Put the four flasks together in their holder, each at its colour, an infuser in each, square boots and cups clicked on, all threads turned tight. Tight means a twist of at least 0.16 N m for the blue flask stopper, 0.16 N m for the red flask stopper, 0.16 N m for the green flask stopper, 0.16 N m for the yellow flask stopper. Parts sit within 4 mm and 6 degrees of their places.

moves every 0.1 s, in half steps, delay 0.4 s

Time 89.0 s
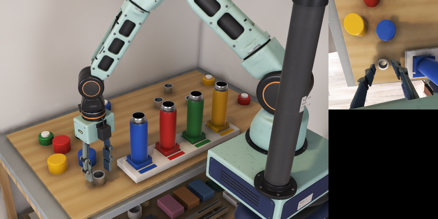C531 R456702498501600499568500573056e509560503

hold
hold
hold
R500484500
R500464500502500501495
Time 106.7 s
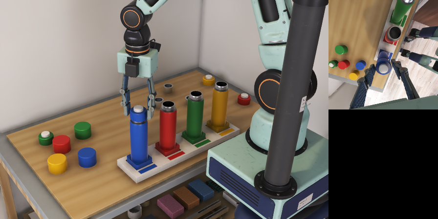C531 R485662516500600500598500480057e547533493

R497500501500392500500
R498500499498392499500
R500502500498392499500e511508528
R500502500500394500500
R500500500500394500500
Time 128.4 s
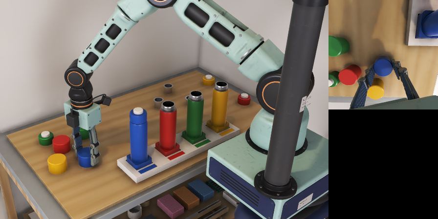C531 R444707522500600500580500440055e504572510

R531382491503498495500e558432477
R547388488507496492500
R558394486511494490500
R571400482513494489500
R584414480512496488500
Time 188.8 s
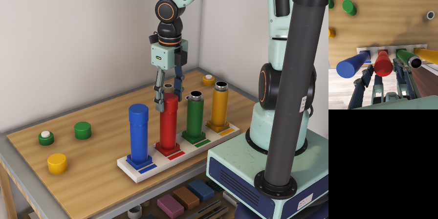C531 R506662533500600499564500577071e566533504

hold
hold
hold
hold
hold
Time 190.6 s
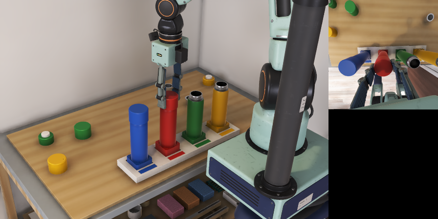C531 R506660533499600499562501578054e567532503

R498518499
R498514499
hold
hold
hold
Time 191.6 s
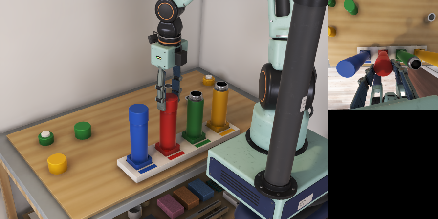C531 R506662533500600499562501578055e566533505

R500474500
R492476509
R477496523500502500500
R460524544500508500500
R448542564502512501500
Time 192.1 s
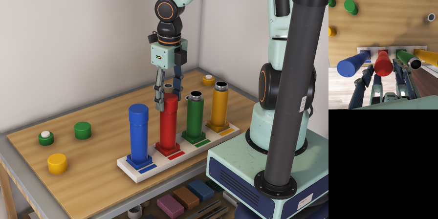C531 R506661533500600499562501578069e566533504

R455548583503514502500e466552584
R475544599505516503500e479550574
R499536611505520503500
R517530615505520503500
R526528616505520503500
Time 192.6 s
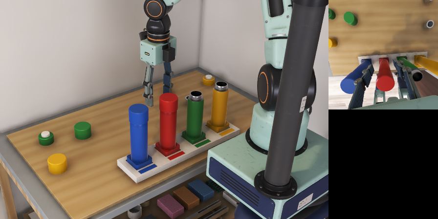C531 R497665544500600500567500574069e561538514

R526530616505522503500
R523532614507522504500
R520534615507520504500
R518536614505520503500e502562550
R516540613505520503500
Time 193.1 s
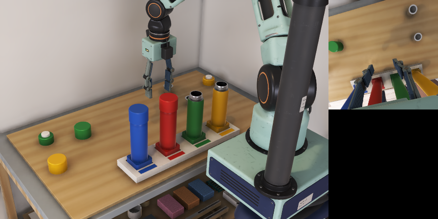C531 R499675574499600503579499561069e559551531

R515542614505518503500
R513542615505516503500
R512542612505512503500
R511542609505508503500
R511536595503506502500
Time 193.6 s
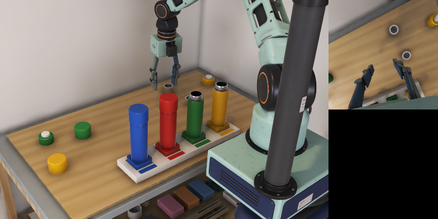C531 R504686605498600506590499544069e559567545

R508526572
R504516544
R502506520
hold
hold
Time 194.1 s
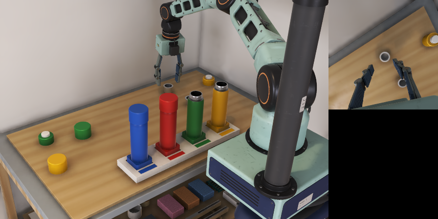C531 R508697632497600508593500536069e554593556

hold
R501510503502500501487
R501520503
R500524500
R499518502
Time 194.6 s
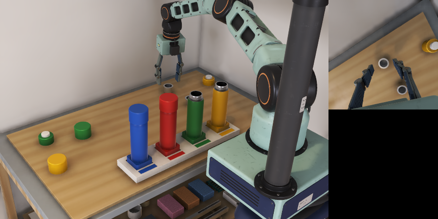C531 R508698636497600509593500536069e551600557

R499510502
hold
hold
hold
R500500500500500500479
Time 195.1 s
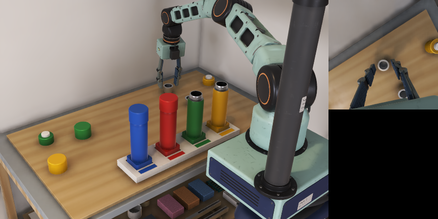C531 R508703637496599510593500536056e551602557

hold
hold
hold
hold
hold
R500486500500500500495
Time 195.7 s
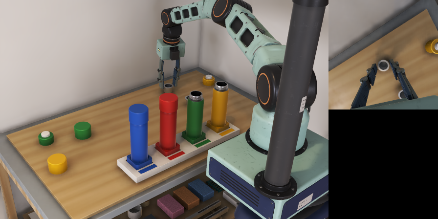C531 R508703637496599510593500536040e551603557

R500462500
R504436486
R510418460e538404483
R518414431
R522424408496498500500
R525436396494496499500
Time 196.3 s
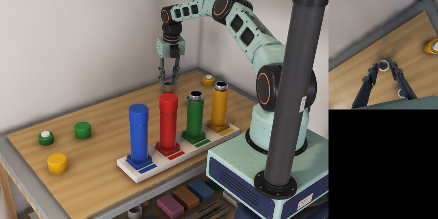C531 R508699637496599510593500536038e552600557

R525440392493496496500
R525440389492496498500
R521440387490494497500e532422435
R523444388490494497500e528432433
R521444387490494497500e524434428
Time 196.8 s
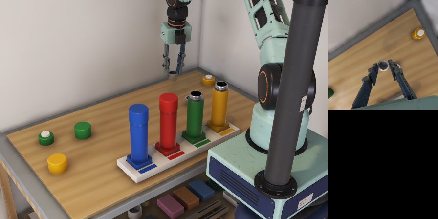C531 R512678618496599510593500537038e563569547

R521446387490494497500
R522452385490494497500
R525460384490494497500
R527466385490496497500
R524478398492496498500
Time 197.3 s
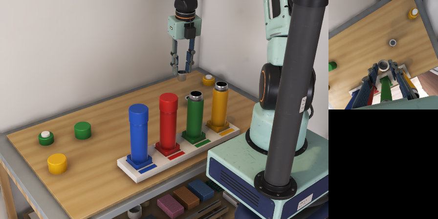C531 R519662587498600504591500542038e571547527

R519490422
R511498455
R504500481
hold
R499500502498500499500
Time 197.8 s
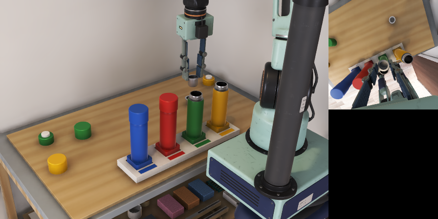C531 R526651557500600499589500546038e573532502

hold
hold
R498510499
R498520499497500501500e509508524
R499518502e509508524
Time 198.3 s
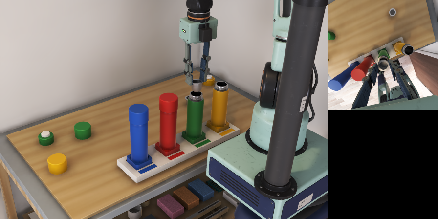C531 R527651551501600497589500546038e572530497

R500514504502500501500e504502509
R500518496513500505500
R503524490522500511500
R505522491518500509500
R503516495509500505500
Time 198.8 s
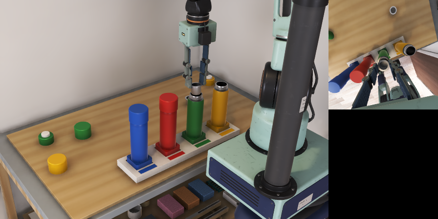C531 R527654551501600496589501547038e573531500

R500510500
hold
hold
hold
R500500500500500500526
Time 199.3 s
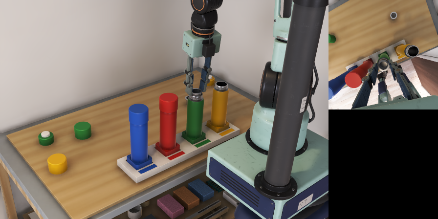C531 R527660550495600508588501547038e572529494

hold
hold
hold
hold
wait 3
R500496500
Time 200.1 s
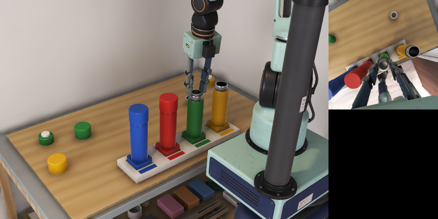C531 R527660550494600508588501547040e572529494

R501480498
R498468499
R474478508
R443500522
R411516535
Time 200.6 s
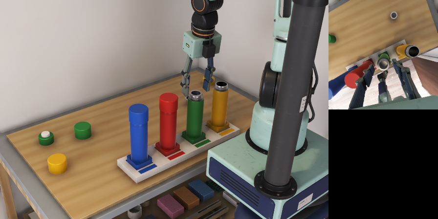C531 R528659550494600508588501547064e572529494

R391524542500498500500
R381528538502496501500
R378530529502494504500
R376534516504488505500
R377536503505482508500e437550555
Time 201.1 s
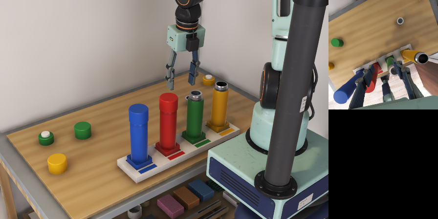C531 R513658555495600508588501547064e570532501

R377538487505476508500e438548545
R379540476507474509500
R378542474505472510500
R380544475505470510500
R379546476508468510500
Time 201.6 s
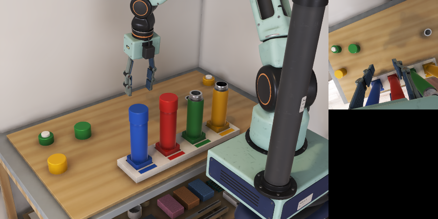C531 R479667560492599509583502556064e554545523

R379544476508470510500
R380546479508472510500e428568508
R380548482508472510500e428576503
R380548482508474510500e427580493
R386546483509478508500e429580486
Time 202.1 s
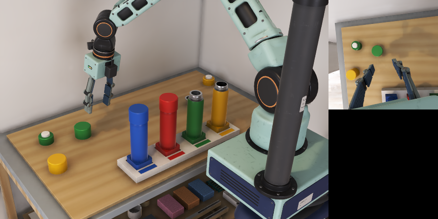C531 R447680553483598510564503577064e533560530

R410540486508484507500
R437532492504490505500
R469514498501494505500
R490502501
hold
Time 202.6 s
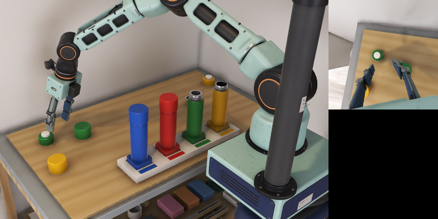C531 R416694547475596512545501589064e512582529

hold
R495514504502500501500
R492528509
R489538507
R489540507
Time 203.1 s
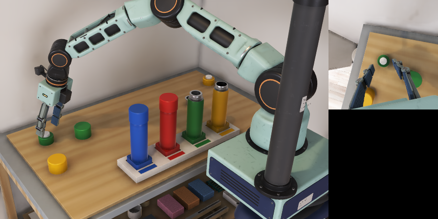C531 R410697547472595512542501591064e507589527

R491534504
R493524503
R496510502
hold
R500500500
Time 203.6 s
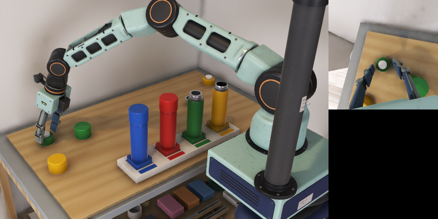C531 R408705548472595513542500591064e504596527

hold
R500500500500500500478
hold
hold
hold
R500500500500500500491
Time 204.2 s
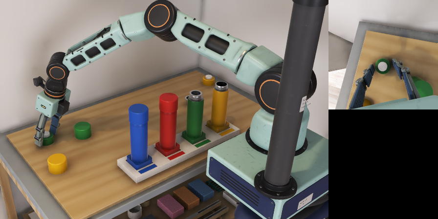C531 R407708549472595513542500591064e503599527

hold
R500496500
R500476500
R506454501
R534438506
